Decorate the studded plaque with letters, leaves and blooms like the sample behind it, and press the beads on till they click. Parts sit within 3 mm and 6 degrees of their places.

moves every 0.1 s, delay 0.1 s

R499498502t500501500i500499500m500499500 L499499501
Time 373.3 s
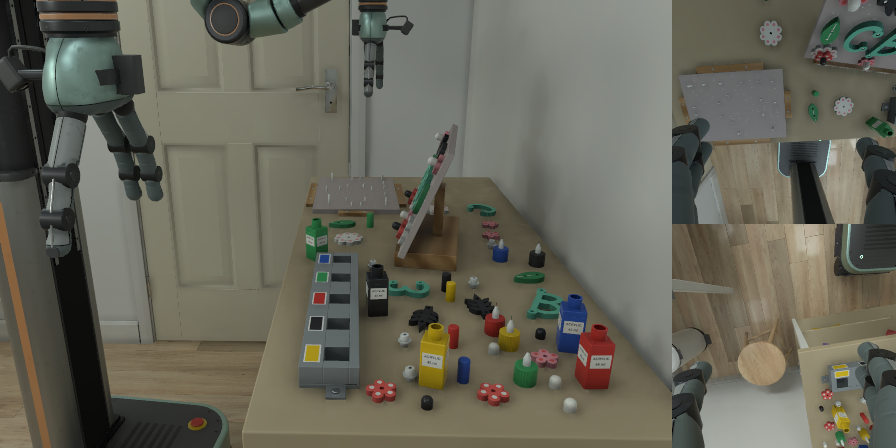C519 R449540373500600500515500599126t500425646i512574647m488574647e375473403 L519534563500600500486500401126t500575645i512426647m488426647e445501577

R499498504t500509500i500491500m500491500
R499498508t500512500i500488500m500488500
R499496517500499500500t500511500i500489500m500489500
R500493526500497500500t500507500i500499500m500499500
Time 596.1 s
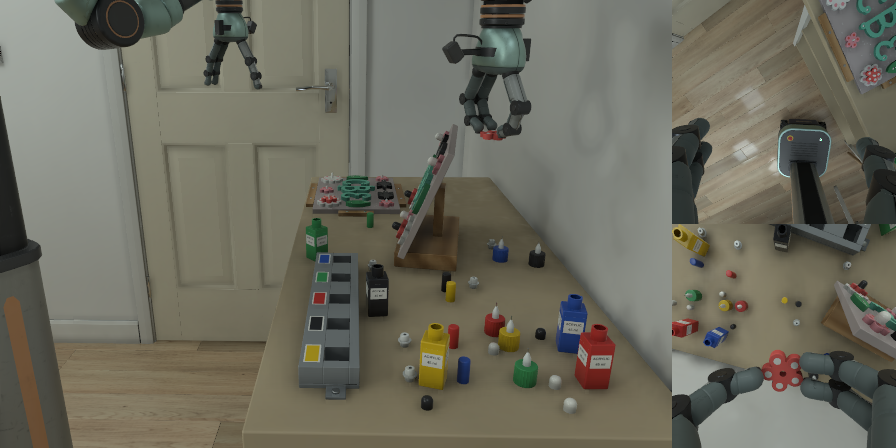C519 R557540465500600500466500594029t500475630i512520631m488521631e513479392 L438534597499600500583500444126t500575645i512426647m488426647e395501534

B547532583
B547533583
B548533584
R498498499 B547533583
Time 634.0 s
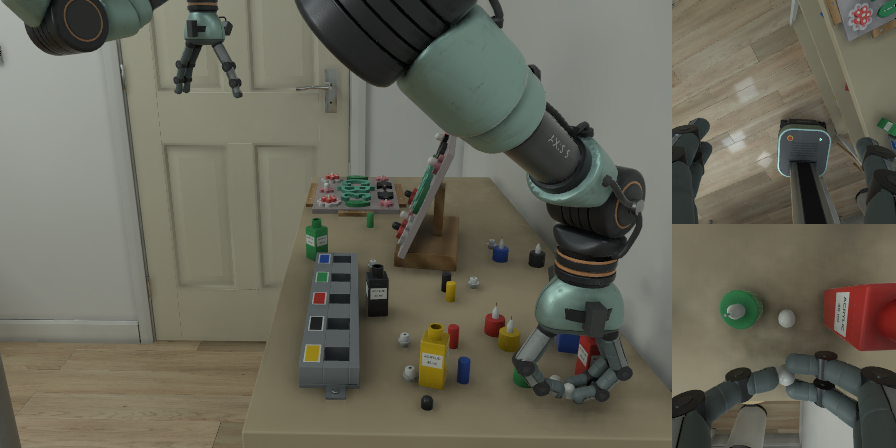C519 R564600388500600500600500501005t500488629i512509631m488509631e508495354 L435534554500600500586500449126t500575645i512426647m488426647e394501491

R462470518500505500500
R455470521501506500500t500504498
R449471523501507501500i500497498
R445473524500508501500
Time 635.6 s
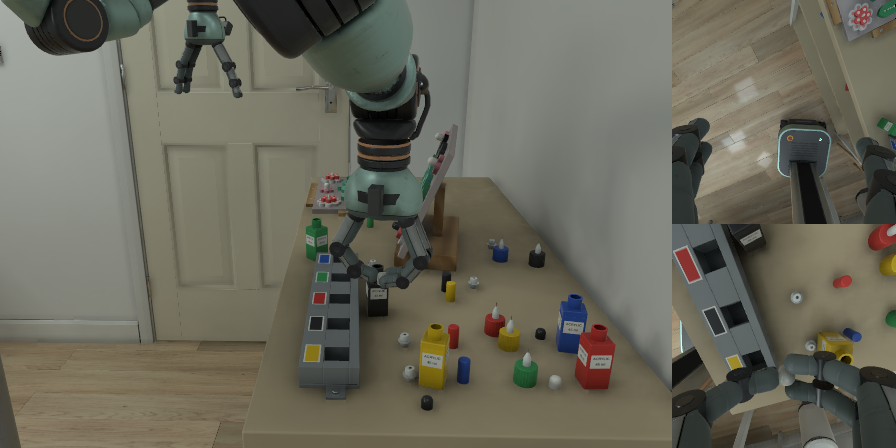C519 R514576409500600500596500471003t500488629i512508630m488508630e495490337 L435534554500600500586500449126t500575645i512426647m488426647e394501491

R499500499
R498501498
hold
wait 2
B502501503
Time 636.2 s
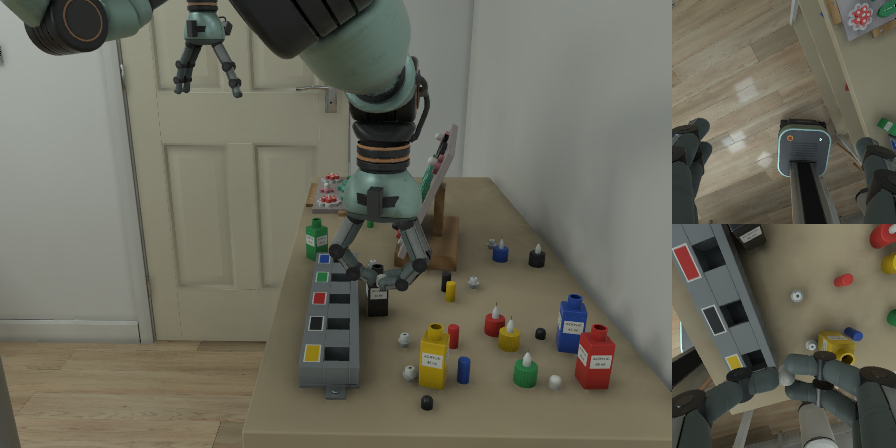C519 R513577409500600500596500471003t500488629i512508630m488508630e495490337 L435534554500600500586500449126t500575645i512426647m488426647e394501491

B510504512
B520508526
B532513541
B541517553
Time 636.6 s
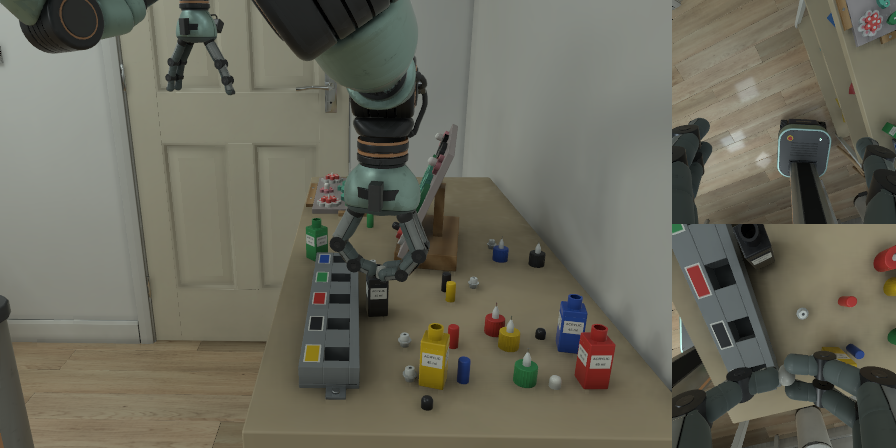C519 R514577422500600501597500477003t500488629i512508630m488508630e500491351 L426533561500600500589501455126t500575645i512426647m488426647e390501498

B549521563
B553524570
B557526575
B559528579
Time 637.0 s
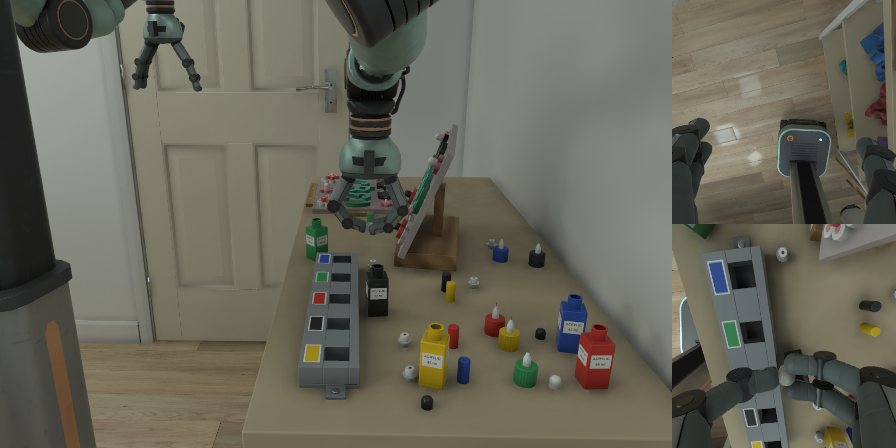C519 R512577463500600500600500494003t500488629i512508630m488508630e509491382 L402534586500600499596500470126t500575645i512426647m488426647e379501512

B558527577
B555526574
B550523567
Rm500498500 B544519559
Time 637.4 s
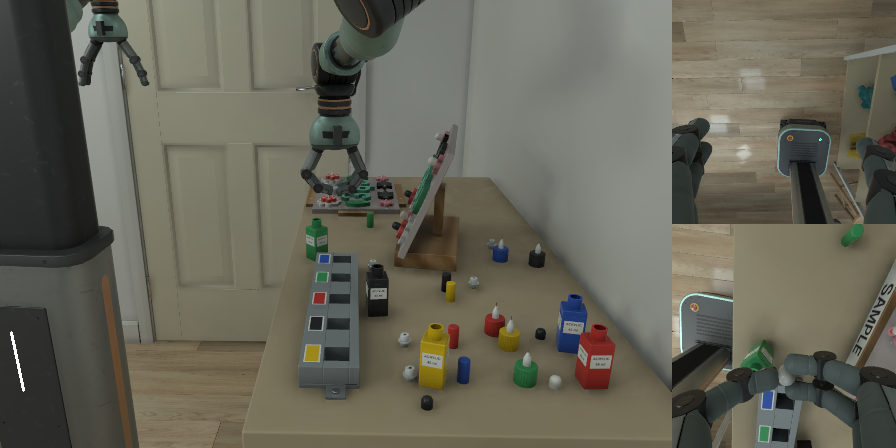C519 R497577512500600500599500516003t500488629i512508630m488508630e513490433 L363534608500600499600500492126t500575645i512426647m488426647e357501531

B536515547
B527511536
B515507521
hold
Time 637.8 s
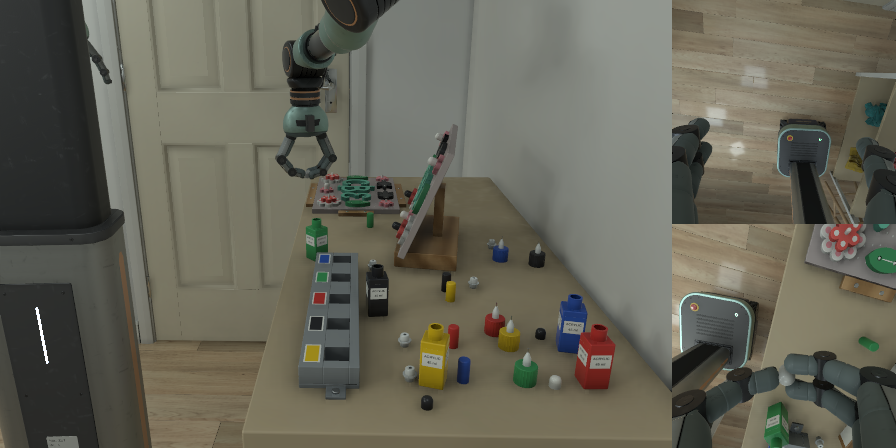C519 R484577539500600500596500528003t500488629i512508630m488508631e510490465 L339534616500600499600500505126t500575645i512426647m488426647e342501540

hold
hold
hold
hold
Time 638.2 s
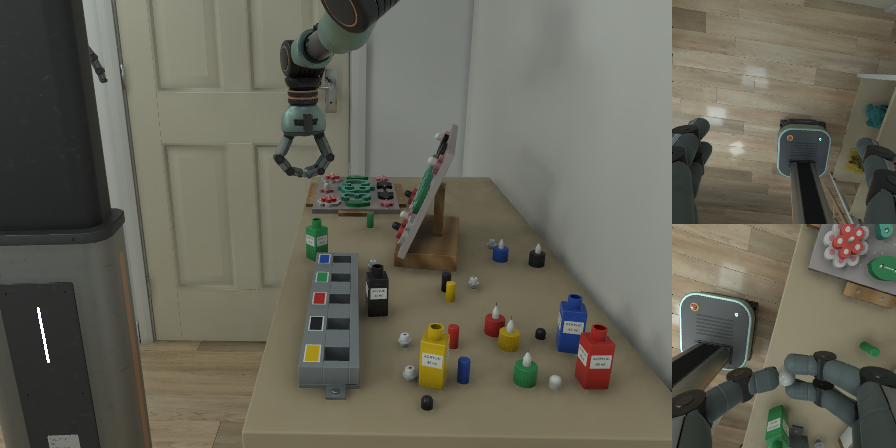C519 R484577538500600500596500529003t500488629i512508630m488508631e509490469 L339533615500600500600500506126t500575645i512426647m488426647e340501540

R498499503
hold
hold
hold
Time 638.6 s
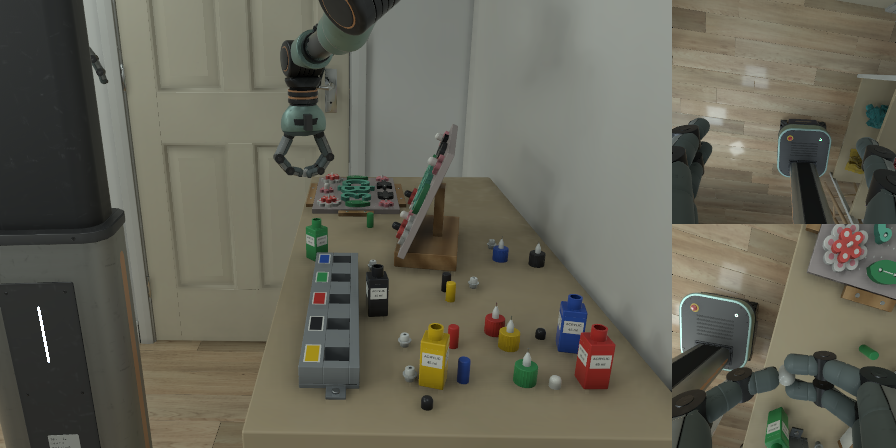C519 R484577540500600500596500529003t500488629i512508630m488508631e509491469 L338534616500600499600500506126t500575645i512426647m488426647e340501541

hold
R504500501
R509502505
R517505510500499501500
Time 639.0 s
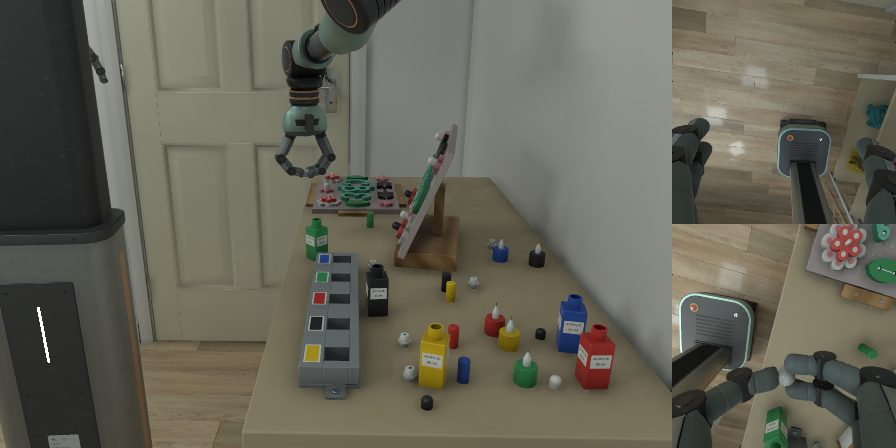C519 R485577540500600500596500529003t500488629i512508630m488508631e509490469 L339534615500600500600500506126t500575645i512426647m488426647e340501541

R525508515499499502500
R535511521500499503500
R542514525500499503500
R547516528
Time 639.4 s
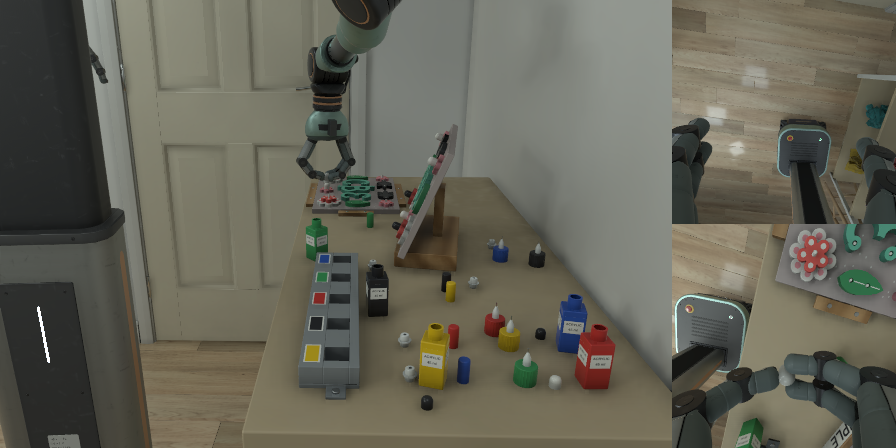C519 R497581547497600499595503530003t500488629i512508630m488508631e513489476 L339534616500600500600500506126t500575645i512426647m488426647e340501541

R547517531499500502500t500504497i500497499m500497498
R544516531499499502500
R540515531500499502500
R534514527500500502500
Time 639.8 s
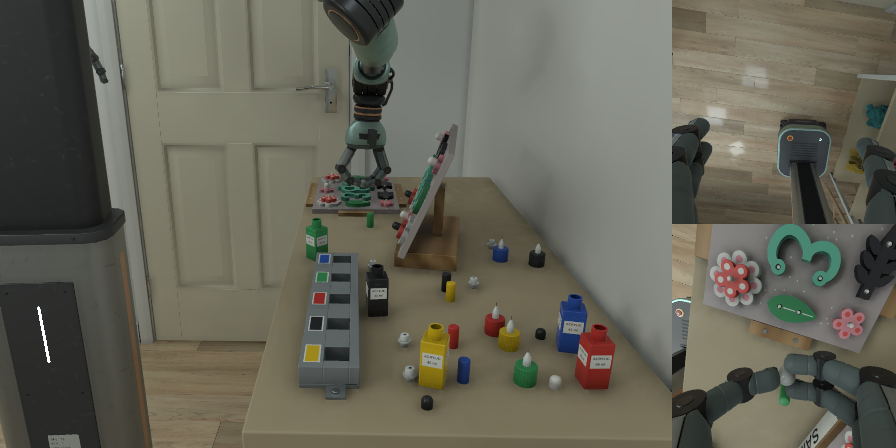C519 R516588560493600498595508531002t500489629i512508630m488508631e511495488 L339534616500600500600500506126t500575645i512426647m488426647e340501541

R528513523
R520511516500500500500
R514509511
R507508505500500500500
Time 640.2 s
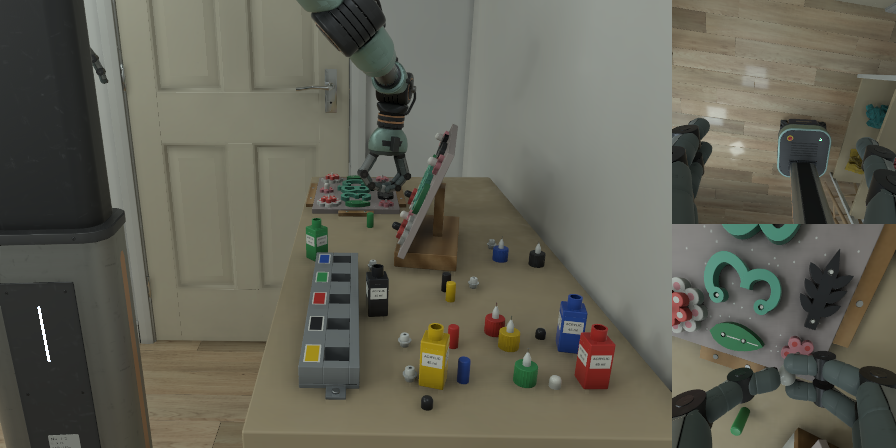C519 R527594569490599498595510531002t500489628i512508630m488508631e505500504 L339534616500600500600500506126t500575645i512426647m488426647e340501541

R502507501
hold
hold
hold
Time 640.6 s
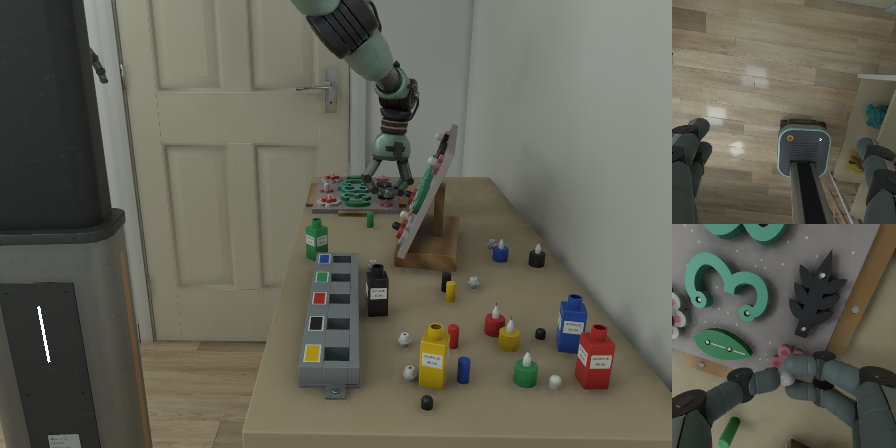C519 R528597570490599497595511531002t500489628i512508630m488508631e503501509 L339534616500600500600500506126t500575645i512426647m488426647e340501541

hold
hold
R500498500
hold
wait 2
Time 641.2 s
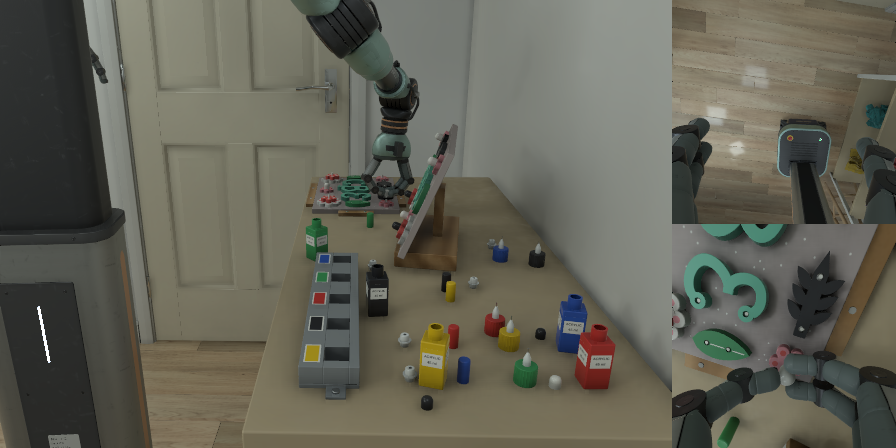C519 R529597571490599498595510531002t500489628i512508630m488508631e503501509 L339534616500600500600500506126t500575645i512426647m488426647e340501541

R498500497502500494500
R497502496503500490500
R497503497502500492500
R498503499
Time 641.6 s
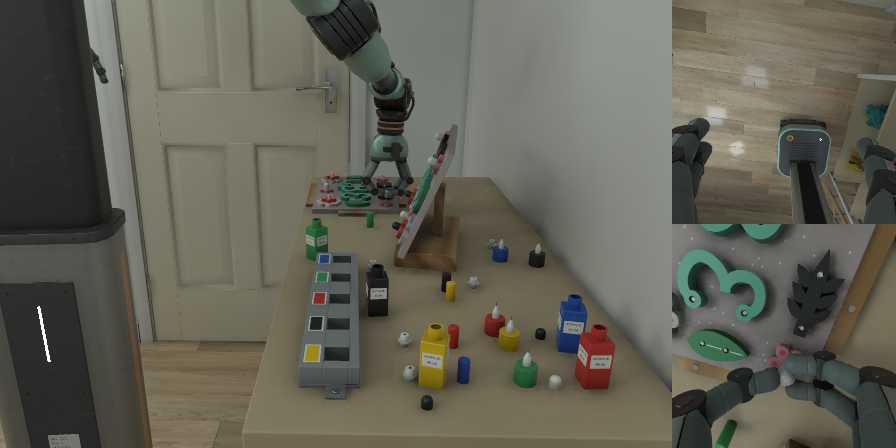C519 R529597570497600499595503531002t500489628i512508630m488508631e503502505 L339534616500600500600500506126t500575645i512426647m488426647e340501541

R498504500
R499504499
R499502499
R499500499
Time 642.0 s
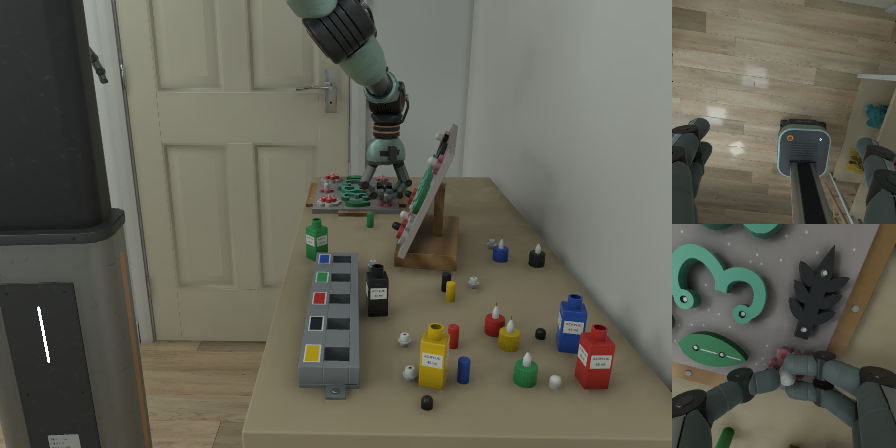C519 R528599570500600500595500531002t500489628i512508630m488508631e501503505 L339534616500600500600500506126t500575645i512426647m488426647e340501541

hold
hold
hold
hold
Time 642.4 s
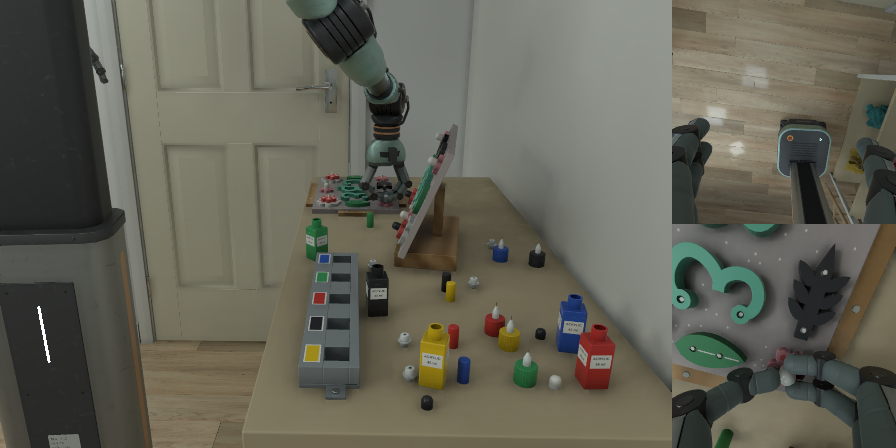C519 R528600570500600500595500531002t500489628i512508630m488508631e501503505 L339534616500600500600500506126t500575645i512426647m488426647e340501541

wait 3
Rt500502499
Rt500499500i500502499m500502499
Rt500495501i500507500m500507500
Rt500494501i500508500m500508500
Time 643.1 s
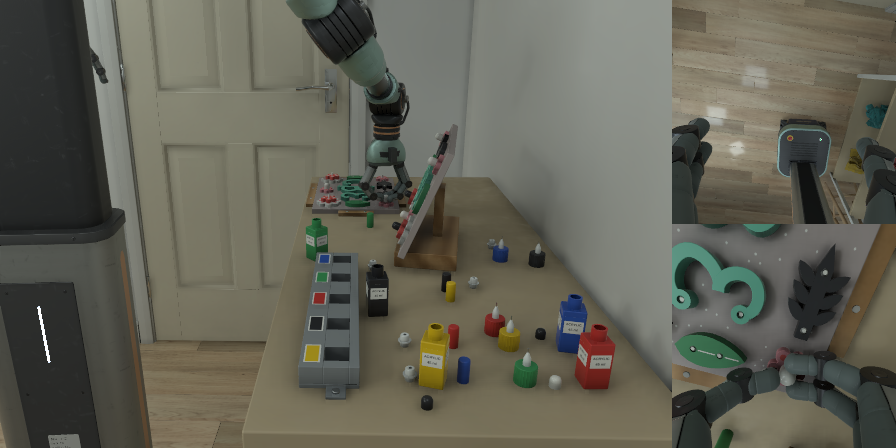C519 R528600570500600500595500531004t500488629i512509630m488509630e501503505 L339534616500600500600500506126t500575645i512426647m488426647e340501541

R499499499t500494501i500508501m500507500
Rt500497500i500504500
Rt500499500m500501500
hold
R499496499i500499500
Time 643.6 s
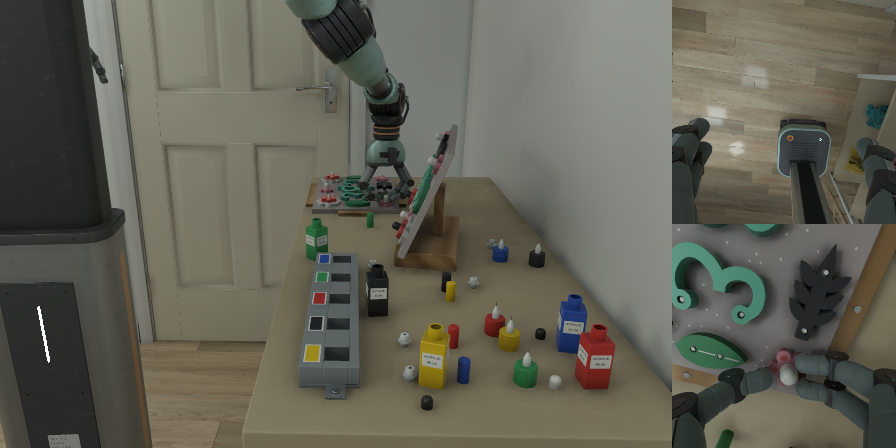C519 R528600570500600500595500531018t500482629i512517630m488517630e501503505 L339534616500600500600500506126t500575645i512426647m488426647e340501541

R499493499
R500490499
R503489500
R507491501
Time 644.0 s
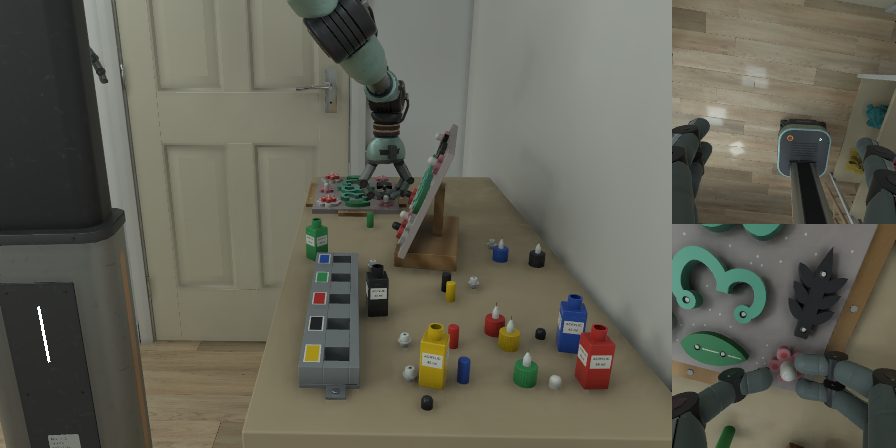C519 R528598570500600500595500531017t500482629i512516630m488516630e502502504 L339534616500600500600500506126t500575645i512426647m488426647e340501541

R509494502
R509497503
R506500502
R503503500
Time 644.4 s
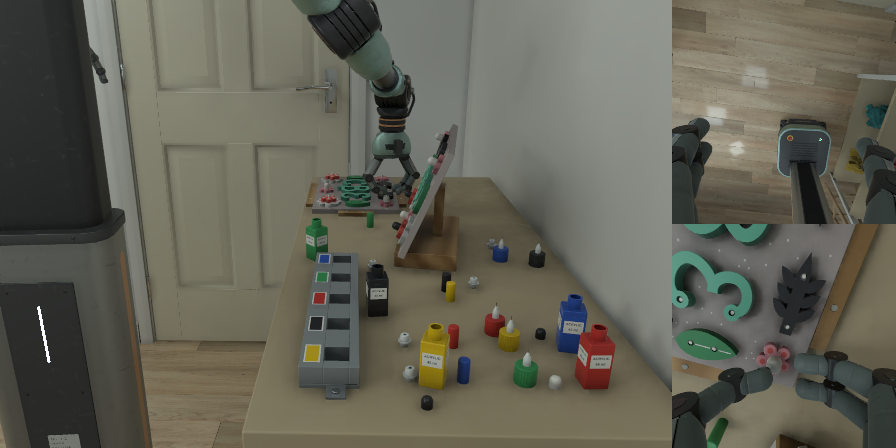C519 R532596571500600500595500531017t500482629i512516630m488516630e504501506 L339534616500600500600500506126t500575645i512426647m488426647e340501541

R501505499
R500507499
R499509498
R499512498t500498503
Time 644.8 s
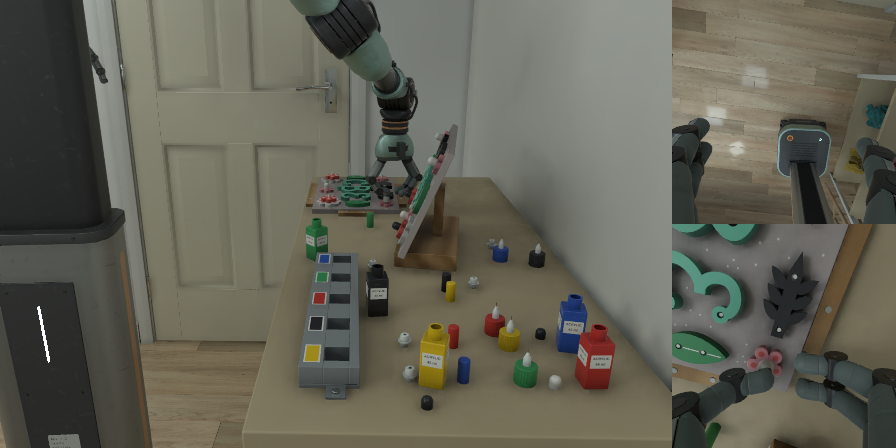C519 R533597572500600500595500531015t500484627i512516630m488516630e502501508 L338534616500600500600500506126t500575645i512426647m488426647e340501541

R499514498
R500514498t500496506
R501513498t500494507
R502509498t500493509
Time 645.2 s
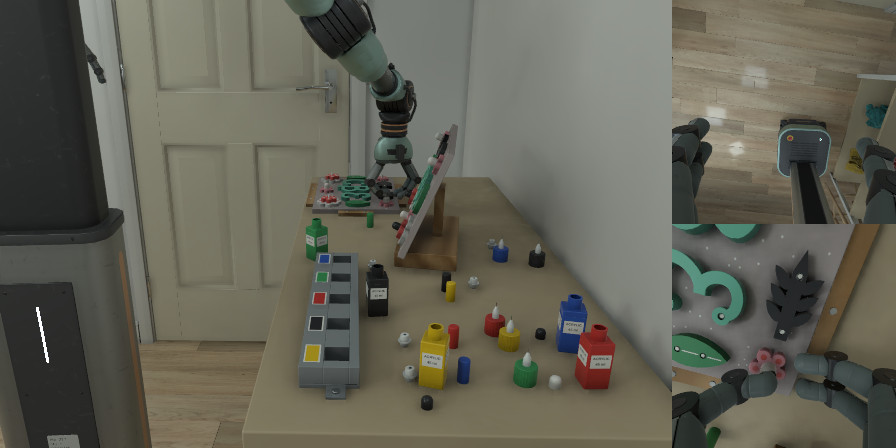C519 R532599572499600500595500531013t500486623i512516630m488516630e501502511 L338534615500600500600500506126t500575645i512426647m488426647e340501541

R502504498t500492510
R501497498t500492511
R500491498t500491511
R498490497t500492509
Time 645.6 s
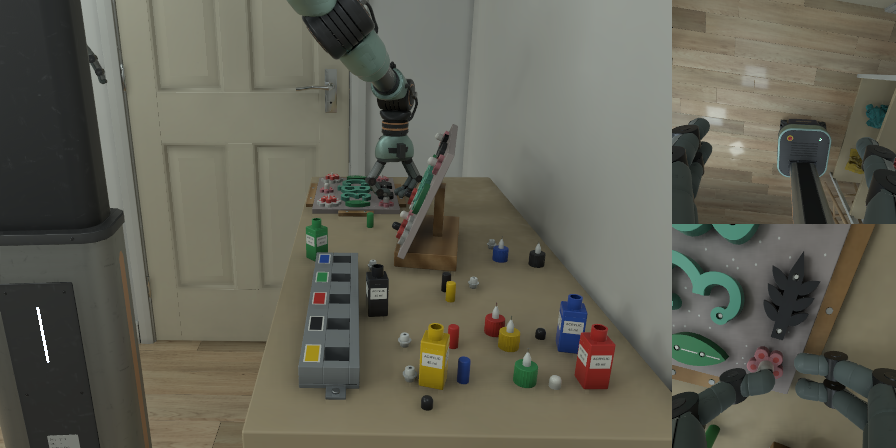C519 R533598572500600500595500531016t500484628i512516630m488516630e502501509 L338534616500600500600500506126t500575645i512426647m488426647e340501541

hold
Rt500497502
Rt500499500
Rt500502497
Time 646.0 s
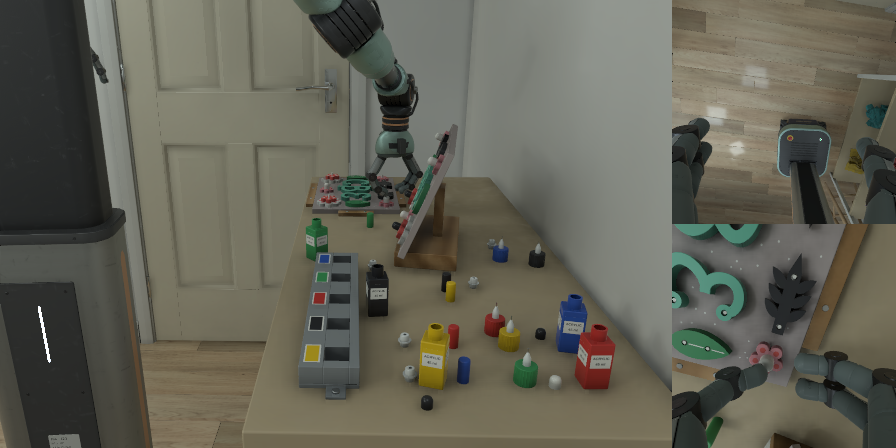C519 R533595571500600500595500531022t500477636i512516630m488516630e504500506 L339534616500600500600500506126t500575645i512426647m488426647e340501541

R499497500t500504494i500501500m500501500
R499495499t500504495
R497493494500495500500
R493492487500487500500
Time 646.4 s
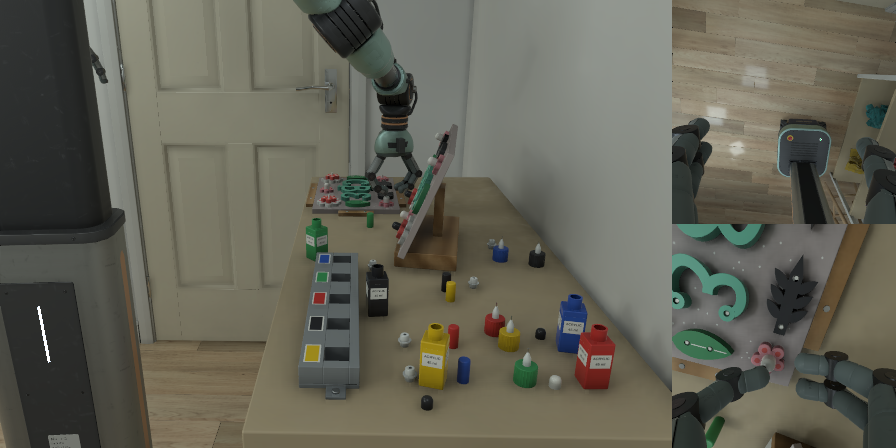C519 R533595572500600500595500531020t500480631i512517630m488517630e504500506 L339534616500600500600500506126t500575645i512426647m488426647e340501541

R488490478500477499500
R482488471501469500500
R475486465500464500500t500500499
R468484461500461500500
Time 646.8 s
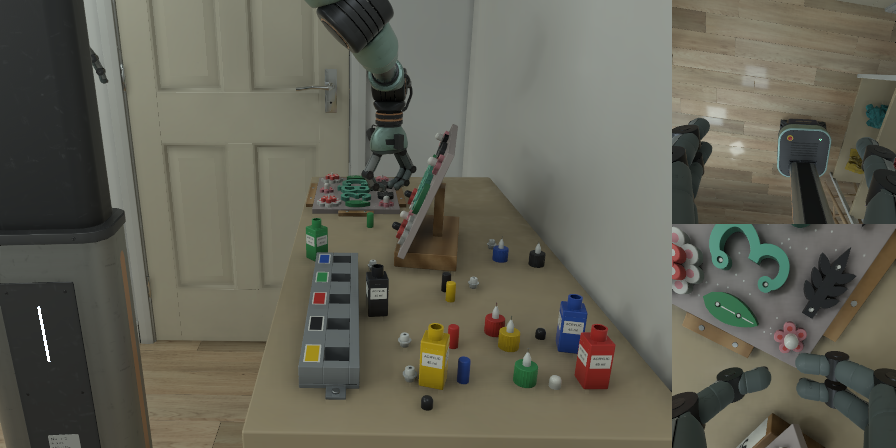C519 R527591562500600500578499562019t500481630i512517630m488517631e511495491 L339534616500600500600500506126t500575645i512426647m488426647e340501541

R462482460500460500500
R458480461500460501500
R454479461499459501500
R453479462499460501500
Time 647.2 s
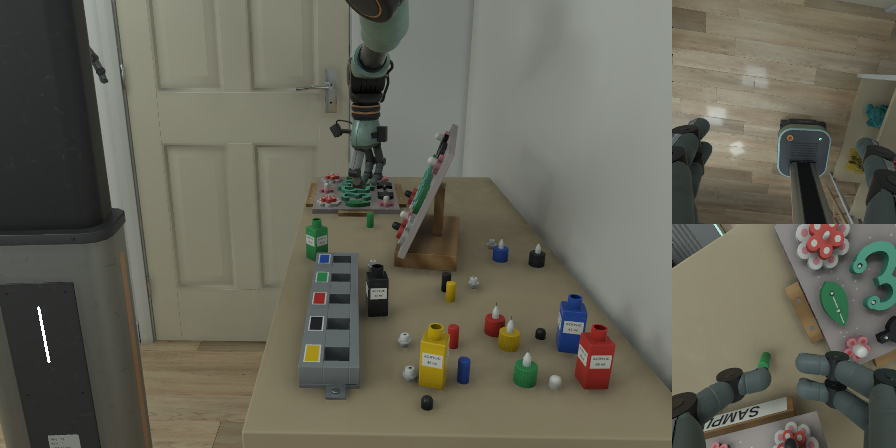C519 R514584548501600501538499592019t500481629i512517630m488517631e518484480 L339534616500600500600500506126t500575645i512426647m488426647e340501541

R458481467500463500500
R465484473500468500500
R477490483499477500500
R488494491499485501500
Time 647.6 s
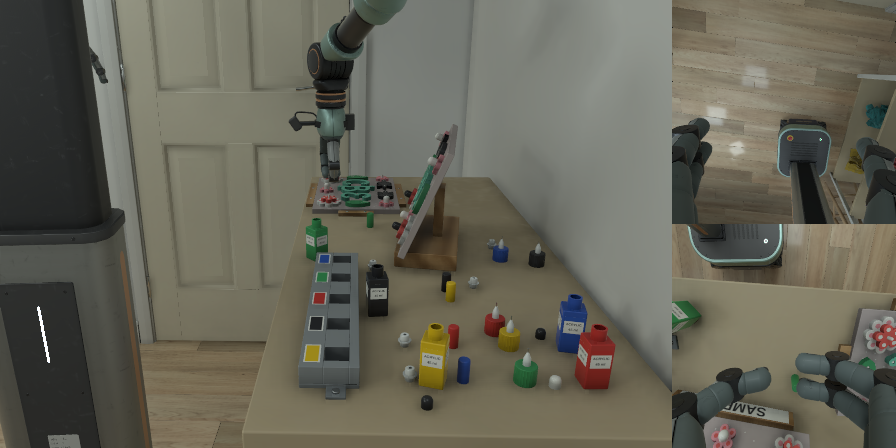C519 R497577535501600501486499599019t500481629i512517630m488517630e523472475 L338534616500600500600500506126t500575645i512426647m488426647e340501541

R495497496500491501500
hold
hold
hold
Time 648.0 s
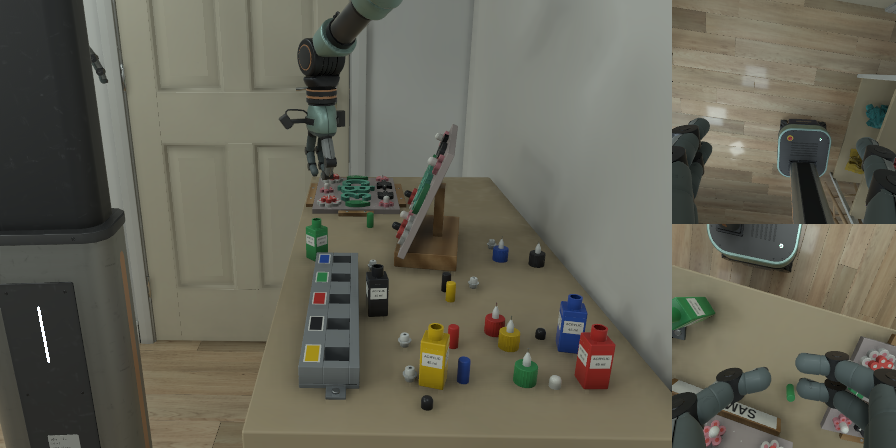C519 R493576532500600500471500596019t500481629i512517630m488517630e524471475 L339534616500600500600500506126t500575645i512426647m488426647e340501541

B500500499
B495498492
B485494478
B474489462
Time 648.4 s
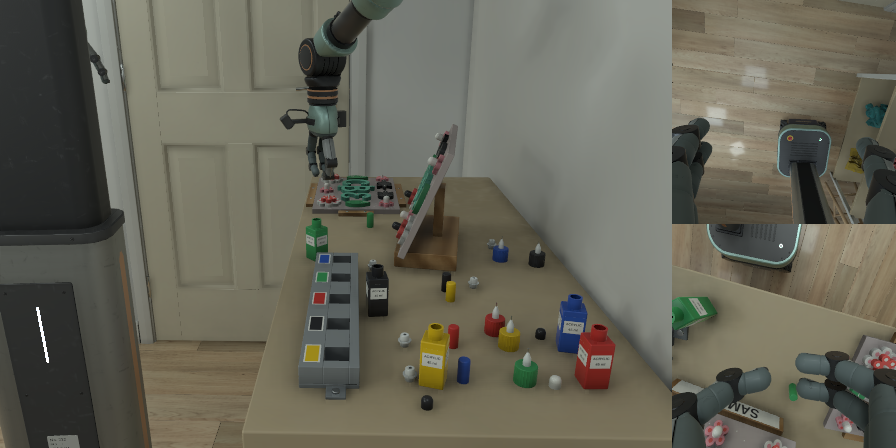C519 R495576531500600500473500596019t500481629i512517630m488517631e524471474 L341534616500600499600500504126t500575645i512426647m488426647e341501541

B464486447
B457484437
B451482428
B450481426
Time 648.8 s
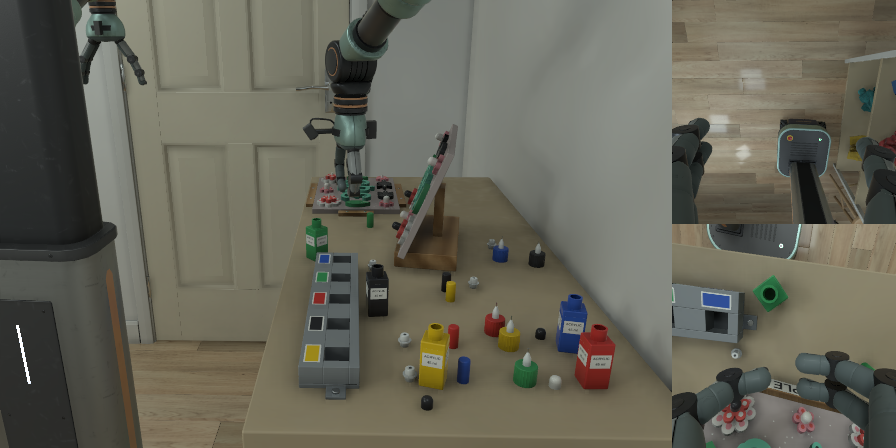C519 R509576498500600500488500599019t500481629i512517630m488517631e528470442 L371534607500600500599500488126t500575645i512426647m488426647e356502534

B451482428
B453484430
B459486439
B469488452
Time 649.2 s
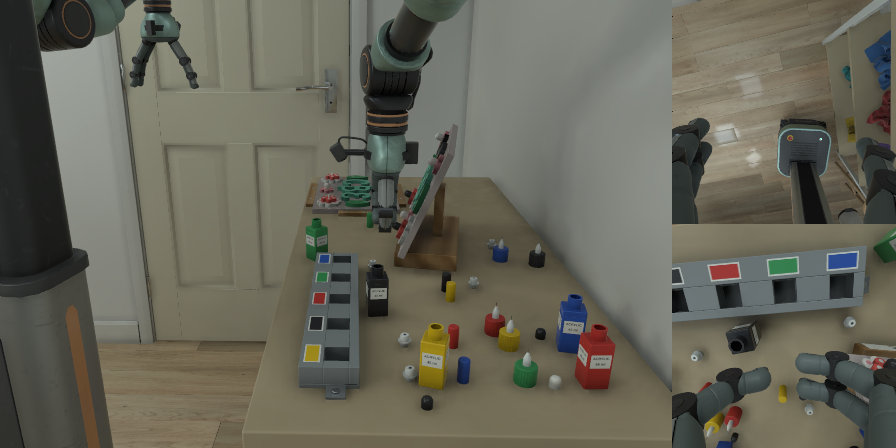C519 R519576454500600501509499600019t500481629i512517630m488517631e526471395 L406534588499600500595500468126t500575645i512426647m488426647e377501520

B478491466
B490496483
hold
hold
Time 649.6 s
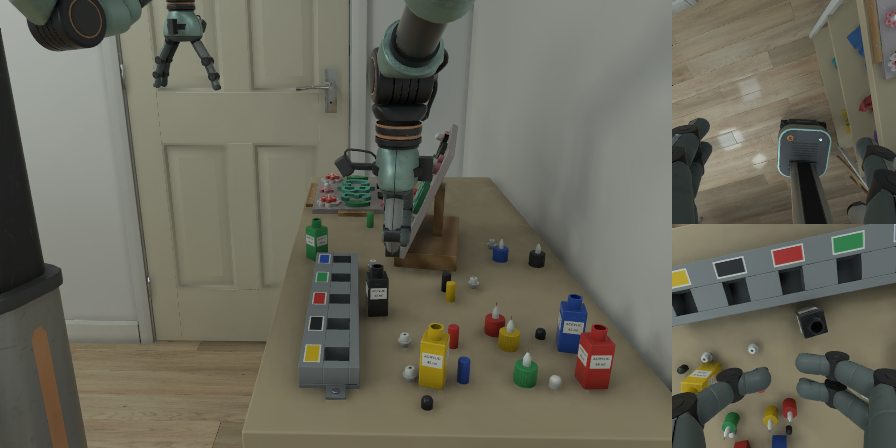C519 R520576435500600501517499599019t500481629i512517630m488517631e521471371 L419533578500600500592501460126t500575645i512426647m488426647e386501512

hold
hold
hold
hold
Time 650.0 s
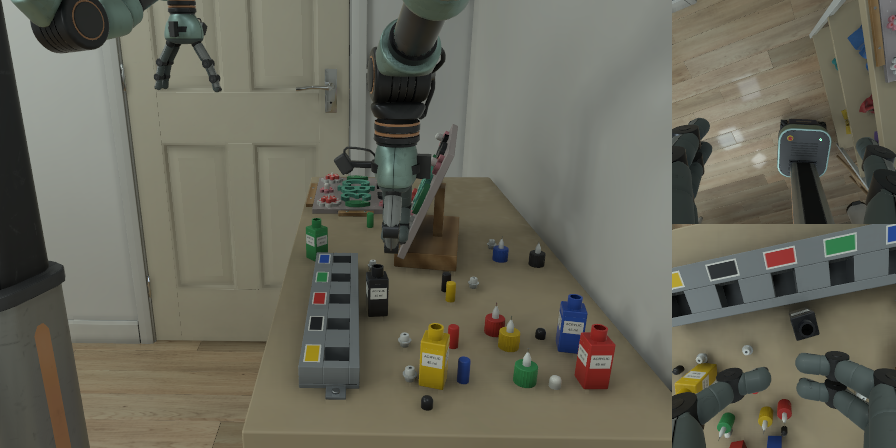C519 R520576437500600500517500599019t500481629i512517630m488517631e522470372 L418534581500600500592500461126t500575645i512426647m488426647e386501512

hold
hold
hold
hold
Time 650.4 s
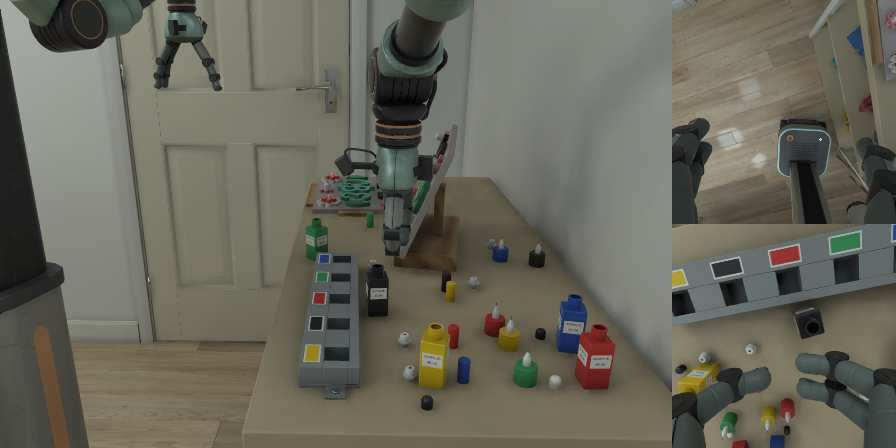C519 R520576436500600501517500599019t500481629i512517630m488517631e521471372 L418534580500600500592500461126t500575645i512426647m488426647e386501512

R503500499
R509501497
R519504496
R528507495
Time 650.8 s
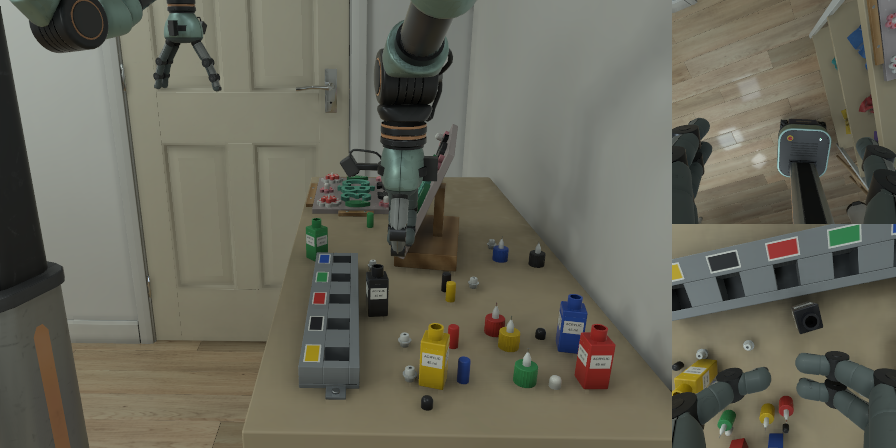C519 R523576436500600500517500599019t500481629i512517630m488517631e522470372 L418534580500600500592500461126t500575645i512426647m488426647e386501512

R539511494
R547515492500501500500
R551518490
R553521488
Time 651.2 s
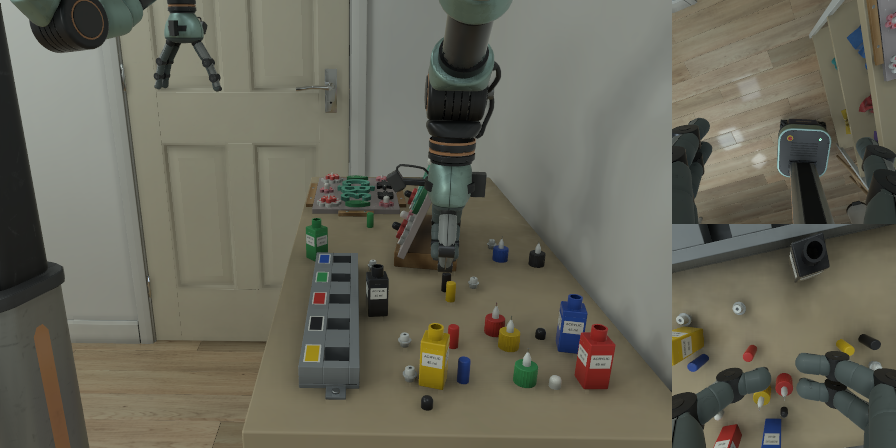C519 R543583433499600500518500598019t500481629i512517630m488517631e524472376 L418534580500600500592500461126t500575645i512426647m488426647e386501512

R549521489500500499500
R545521490
R539521491
R532520492
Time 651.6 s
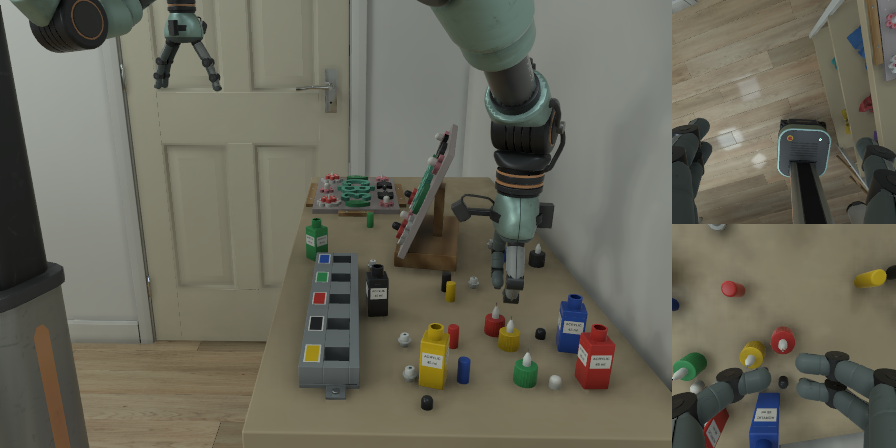C519 R561591429499600501518500598019t500481629i512517630m488517631e521482380 L418534580500600500592500461126t500575645i512426647m488426647e386501512

R524517493
R516514494
R509510496
R503507498
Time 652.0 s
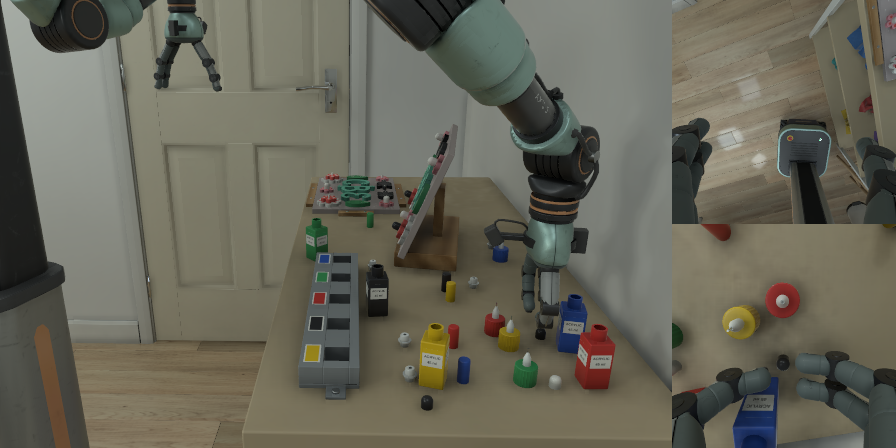C519 R570599427499600500518500598019t500481629i512517630m488517631e518492389 L418534580500600500592500461126t500575645i512426647m488426647e386501512

hold
hold
hold
hold
hold
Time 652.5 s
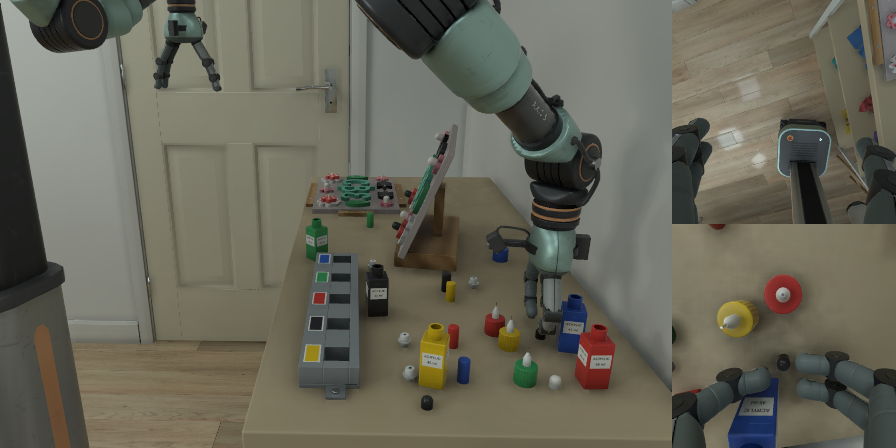C519 R571600427500600500518500598019t500481629i512517630m488517631e518494391 L418534580500600500592500461126t500575645i512426647m488426647e386501512

R500499499
hold
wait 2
R498502498
R497506497
